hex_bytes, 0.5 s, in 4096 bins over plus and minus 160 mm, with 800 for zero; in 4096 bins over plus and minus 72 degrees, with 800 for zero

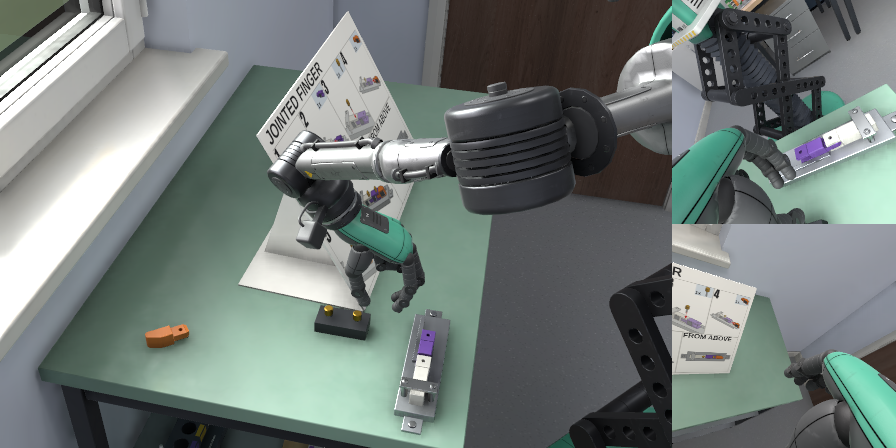R 337 379 1056, 0 100 0, -58 0 81, 96, tips 15 -12 123, 21 106 124, 4 106 125, -13 107 122, -28 104 102. L 73 701 762, 1 100 0, -100 1 3, 27, tips 15 -26 124, 24 -68 126, 6 -68 125, -10 -40 66, -22 -39 60. Base. Camera 779, 1 61 80, 100 -2 0

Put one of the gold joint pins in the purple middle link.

80080080080080080000080080080080080080080080080080080080080080080071194B9E28097FC726B79800800800800800800800800800800800800800800800800800800
